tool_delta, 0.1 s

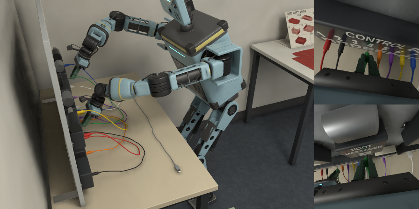R -476 752 1510, -55 81 -21, -35 0 94, 12. L -400 924 1307, -54 81 -20, -35 0 94, 11. Base. Camera 1007, -1 53 85, 100 3 0

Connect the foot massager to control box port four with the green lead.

R505500503500500500488 L504499503500500500489 B500500500
